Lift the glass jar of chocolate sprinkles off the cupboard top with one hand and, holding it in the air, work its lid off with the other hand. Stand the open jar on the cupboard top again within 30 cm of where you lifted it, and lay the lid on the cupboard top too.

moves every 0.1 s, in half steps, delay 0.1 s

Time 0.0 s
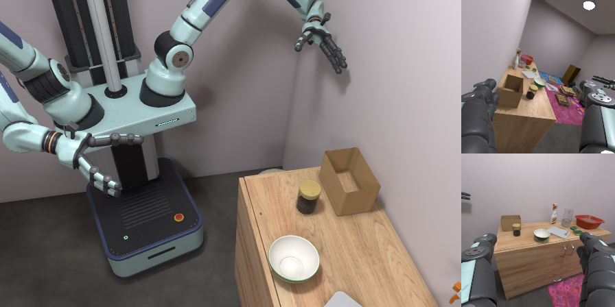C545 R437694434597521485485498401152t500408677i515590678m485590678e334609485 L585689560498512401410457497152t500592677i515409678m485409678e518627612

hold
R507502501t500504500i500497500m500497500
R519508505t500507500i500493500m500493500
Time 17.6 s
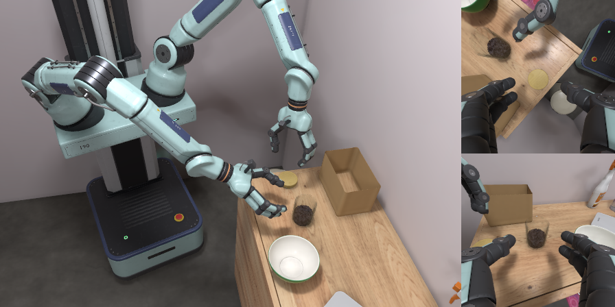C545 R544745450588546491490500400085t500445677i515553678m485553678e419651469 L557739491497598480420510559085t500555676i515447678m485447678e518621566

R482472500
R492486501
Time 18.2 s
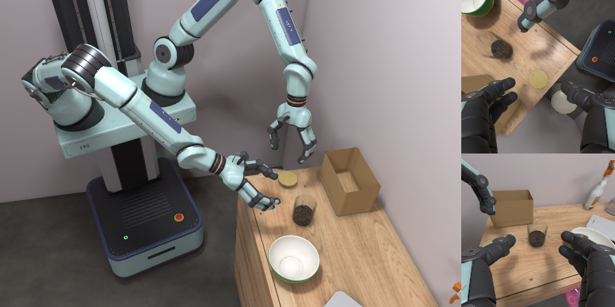C545 R539738450588547492491500400085t500445677i515553678m485553678e415645469 L557737491498598479420511559085t500555676i515447678m485447678e517620567

hold
hold
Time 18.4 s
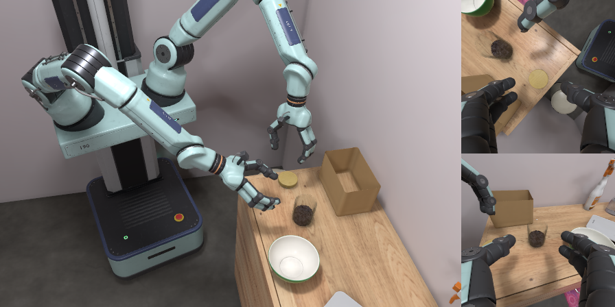C545 R539738450588547492491500400085t500445677i515553678m485553678e415645469 L557737491498598479420511559085t500555676i515447678m485447678e517620567

hold
hold
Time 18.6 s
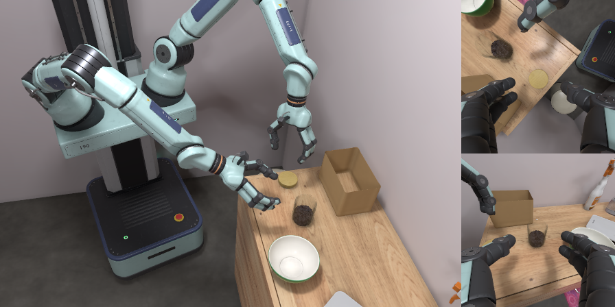C545 R539738450588547492491500400085t500445677i515553678m485553678e415645469 L557737491498598479420511559085t500555676i515447678m485447678e517620567

hold
hold
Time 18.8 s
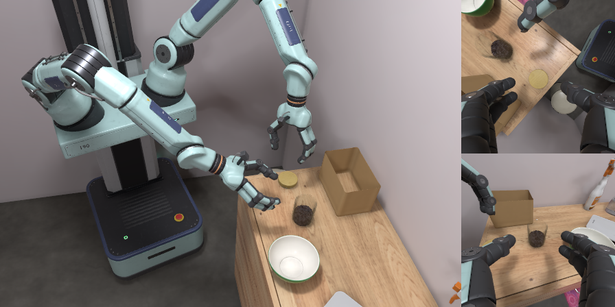C545 R539738450588547492491500400085t500445677i515553678m485553678e415645469 L557737491498598479420511559085t500555676i515447678m485447678e517620567

done
